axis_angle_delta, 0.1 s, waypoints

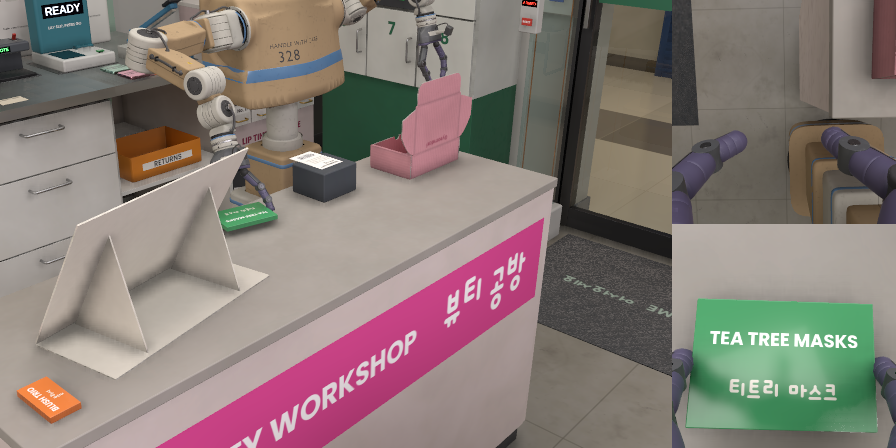R 447 -574 26, 46 -12 -88, -27 -96 0, 125, tips 0 -71 147, 0 70 147. L 387 258 177, 26 0 -97, 1 -100 0, 52, tips 0 35 146, 0 -34 147. Base. Camera 1735 -1714 775, -60 68 -41, 75 66 0

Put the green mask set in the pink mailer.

right position: 0.1 1.4 6.0; rotation: 0.06 0.65 -0.76 0.9; gripper: 11.1; thumb: 0.0 0.7 0.2; index: 0.0 -1.1 0.3
left position: 0.0 0.0 0.0; rotation: -0.74 -0.67 0.09 0.1; gripper: 5.3; thumb: 0.0 0.1 0.0; index: 0.0 0.0 0.0
base: 0.0 0.0 0.0
